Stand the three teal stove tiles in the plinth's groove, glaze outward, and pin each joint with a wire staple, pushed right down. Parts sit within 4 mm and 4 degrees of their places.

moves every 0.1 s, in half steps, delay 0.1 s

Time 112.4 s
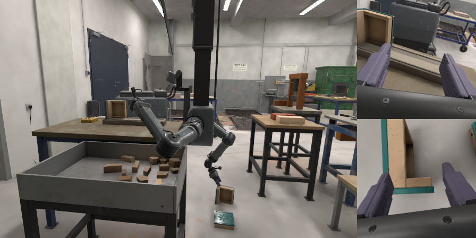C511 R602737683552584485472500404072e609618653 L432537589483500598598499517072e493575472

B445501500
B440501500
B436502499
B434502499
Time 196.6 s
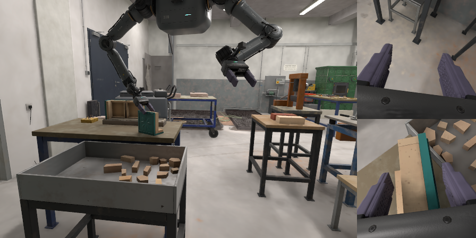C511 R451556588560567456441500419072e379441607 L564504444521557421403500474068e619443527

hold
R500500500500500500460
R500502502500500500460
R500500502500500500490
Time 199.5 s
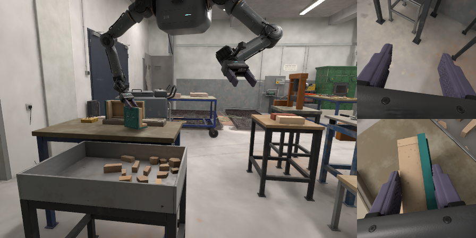C511 R419552615560567456441500419046e376432620 L564504444521557421403500474068e619443527

R498508500500498498500
R496508503
R496508503500500500500
R498506502
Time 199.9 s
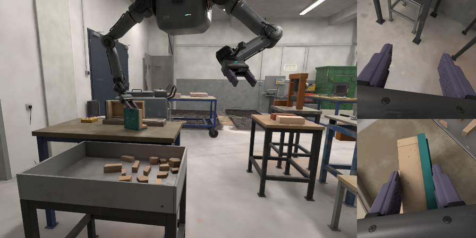C511 R418555615561566456441500419046e378435620 L564504444521557421403500474068e619443527

R500502500500500502500
R503498495503500505500
R509496492506500509500e480486482
R514494487509500513500
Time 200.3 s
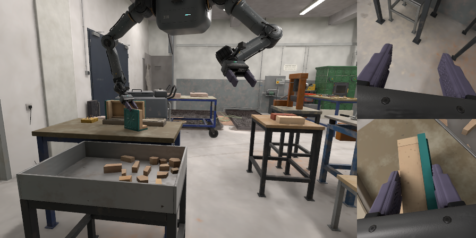C511 R419555615559568457441500419046e378435620 L564504444521557421403500474068e618443527

R519492484511500516500
R527490480514500520500
R529490480515500522500
R531490482516500519490e485474497
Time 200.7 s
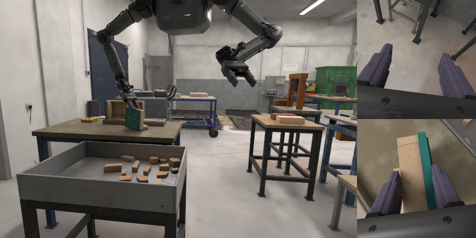C511 R424554611549579464441499419045e373429616 L564504444521557421403500474068e619443527

R529492480516500517490e490482500
R529494480516500517490e495492497
R531496480516500517500e498502490
R531500480516500517500e504512487
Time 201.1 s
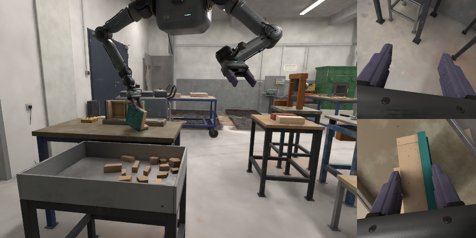C511 R430553607536590474441500419044e370424615 L564504444521557421403500474068e619443527

R531502480514500518500
R529504480513500516500
R525506483511500514500
R522506485508500511500
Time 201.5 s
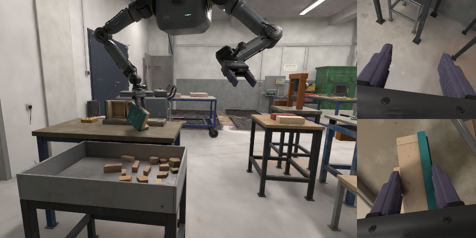C511 R436553602522596484441500419044e371427611 L564504444521557421403500474068e619443527

R514506489505500505500
hold
R502504498500500498500
hold
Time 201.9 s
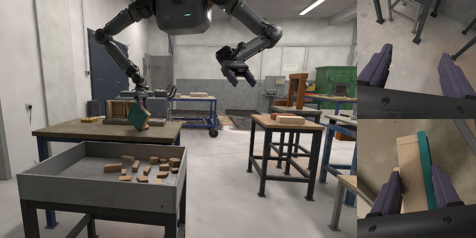C511 R438553601517598488441500419044e372430609 L564504444521557421403500474068e619443527

hold
R507504495503502504500
R514504489506502509500
R518504486508502511500
R518504486509502513500
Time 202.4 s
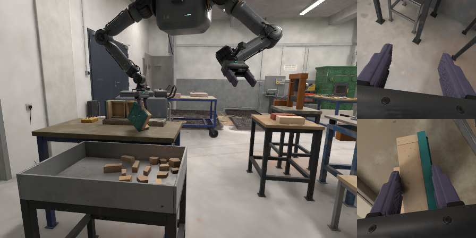C511 R439553600514599490441500419044e373432608 L564504444521557421403500474068e619443527

R522506485511500514500
R525508485513500516500
R527510482514500520500
R529512480514498520500
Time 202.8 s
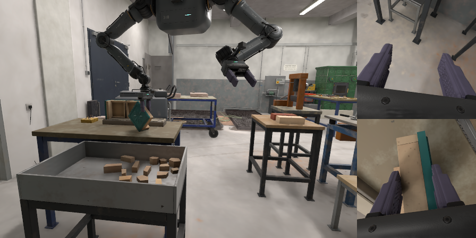C511 R444555597501600500440500420044e377439602 L564504444521557421403500474068e619443527

R530516478514498520500
R528518478515500522500
R528520478515500522500
R527522480515500522500
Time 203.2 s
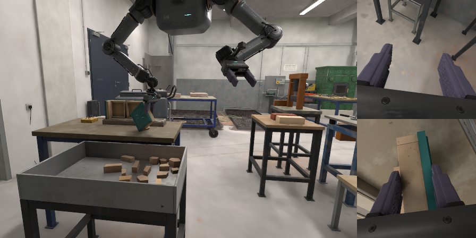C511 R450559592484598512440500420044e389452601 L564504444521557421403500474068e619443527

R527524480515500522500
R525524483512500520500
R523526483512500520500
R521528484514500520500
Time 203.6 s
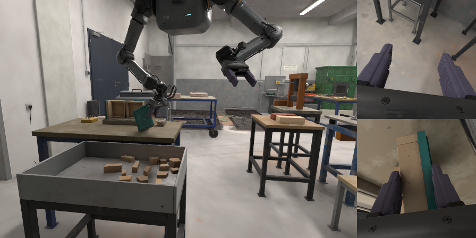C511 R455564588468592524441500419044e411465605 L564504444521557421403500474068e619443527

R522528485514500520500
R520526488512500518500
R516526489511500516500
R515524491511500514500
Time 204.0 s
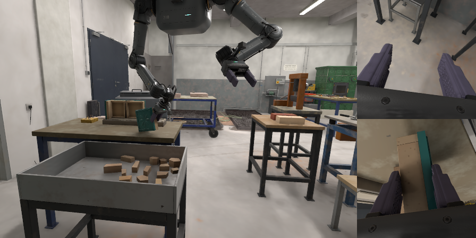C511 R459569585455583533441500419044e431471599 L564504444521557421403500474068e619443527

R513522491509500513500
R511518494508500511500
R509516494505500507500
R505512497503500505500
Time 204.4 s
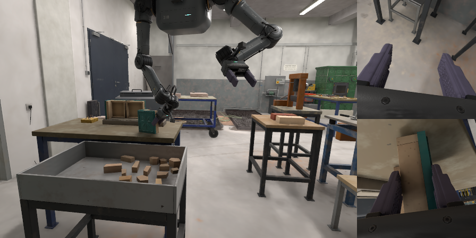C511 R462575583445572541441500420044e443472588 L564504444521557421403500474068e618443527

R504508497
R504504497500500500500
hold
hold
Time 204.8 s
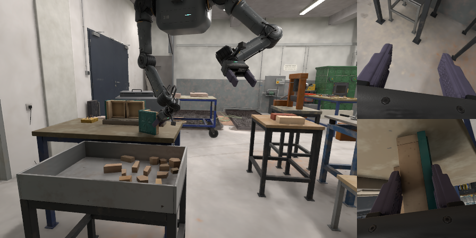C511 R463577583442569543441500419044e449472584 L564504444521557421403500474068e619443527

hold
R500504500498500498528
hold
hold
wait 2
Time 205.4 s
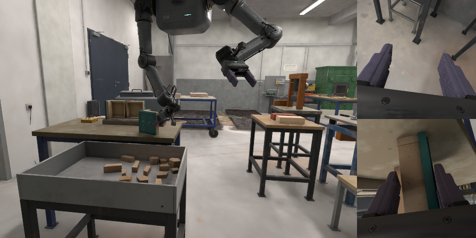C511 R463577583442569543441500419058e449472584 L564504444521557421403500474068e619443527

hold
R509496494
R523488483e512500500
R532484477497500496500
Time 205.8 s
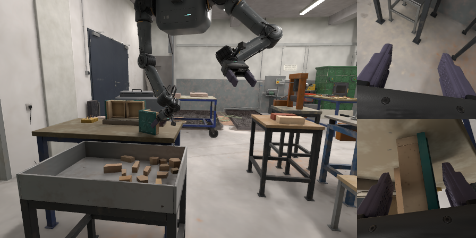C511 R463577583442570542441500419072e449472584 L564504444521557421403500474068e619443527

R529484480491500487500
R520488486486500480500
R512490489483500475500
R512490489480500471500
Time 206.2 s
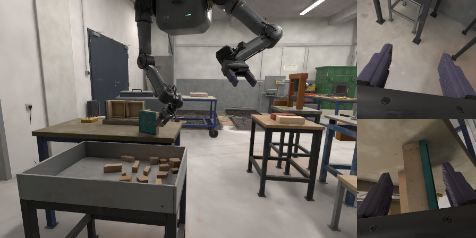C511 R469574578448577538441500419072e445472587 L564504444521557421403500474068e619443527

R513490491478500472500
R513490491480500471500
R514490489480500469500
R514488489480500469500
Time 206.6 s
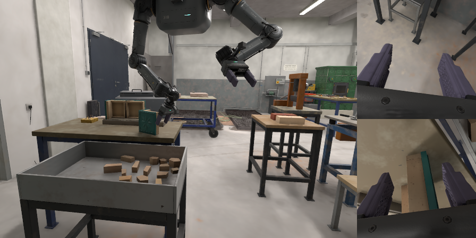C511 R472571576466591524441499419072e429471592 L564504444521557421403500474068e619443527

R513488491480500469500
R515488491480500469500
R512488489480500469500
R511484492480500469500e433464479
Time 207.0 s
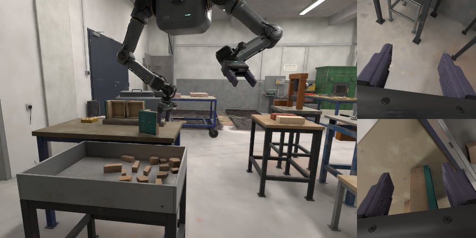C511 R475569574486598510441500419072e411466588 L564504444521557421403500474068e619443527

R507478495478500472500
R493464505478500472500
R473446518480500473500
R457434529483500475500
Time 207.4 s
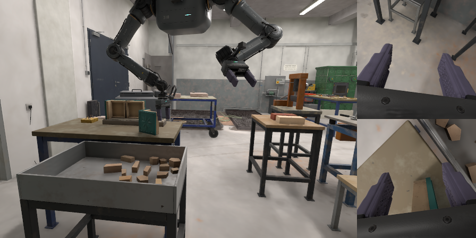C511 R477564573507600494441500419072e397457584 L564504444521557421403500474068e619443527

R450428535485500476500
R448434537483500477500
R450448536481500475500e439434571
R453466532478500472500e455442580
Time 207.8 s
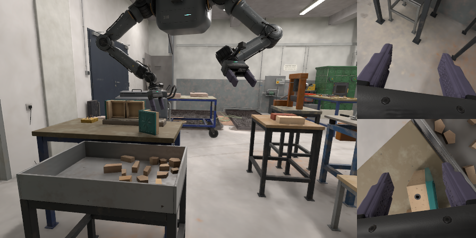C511 R467548581528594480441501419072e379442591 L564504444521557421403500474068e619443527

R457484529478500472500e471454567
R460496526478500472500
R466502525478500470500
R468504525480500469500e501492535
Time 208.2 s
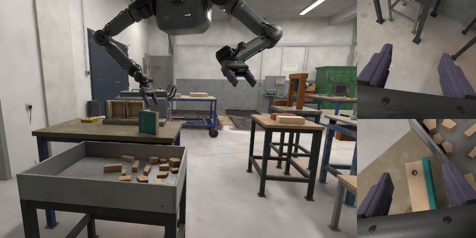C511 R457543587546582466441500419072e372432605 L564504444521557421403500474068e619443527

R468504523480500471500e507502535
R470504522481500475500
R479502516486500480500
R488500511491500485500
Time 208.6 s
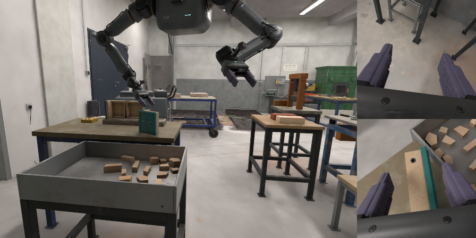C511 R450544593562564455441500419072e373432611 L564504444521557421403500474068e619443527

hold
hold
hold
hold
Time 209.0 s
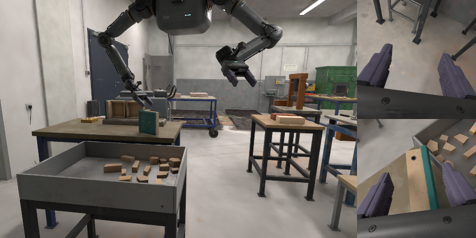C511 R448544594566558452441500419072e375434612 L564504444521557421403500474068e619443527

R500514500
R500528498
R502536498
R500536500
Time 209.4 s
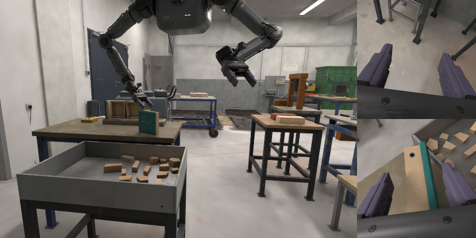C511 R448548594566558452441500419072e376436612 L564504444521557421403500474068e619443527

R500532500
R500526500
R500516500
hold
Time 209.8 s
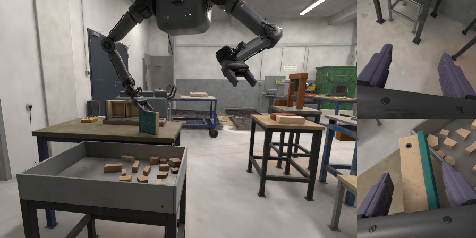C511 R448555594566558452441500419072e380442612 L564504444521557421403500474068e619443527

hold
R500500500500500500460
R500500500500500500460
R500500500500500500460
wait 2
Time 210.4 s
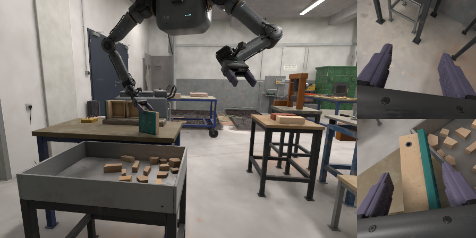C511 R448555594566558452441500419072e381442612 L564504444521557421403500474068e619443527

R500500500500500500460
R500500500500500500460
R500500500500500500490
R500498500500500500490
R500488500500500500490
